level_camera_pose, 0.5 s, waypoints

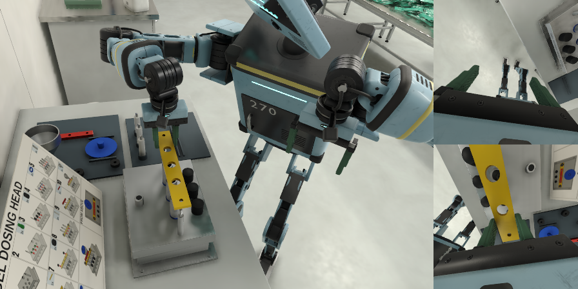R -91 591 678, 1 100 0, -96 1 -28, 39. L 267 491 542, 1 100 1, -86 0 52, 110. Base. Camera 1612, 6 65 75, 100 -8 0
R477648419501600500404501472039 L567623385501600501414500552110 B500500500

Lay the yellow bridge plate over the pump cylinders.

R478651419501600499404501471031 L567623386
